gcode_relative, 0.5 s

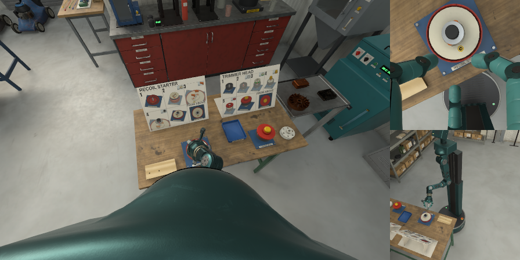R 419 20 176, 37 2 -93, -59 -77 -25, 51, tips 0 -34 153, 29 17 153, -30 17 153. Base. Camera 98 6 918, 52 4 -86, 9 -100 0

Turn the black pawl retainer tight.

M2
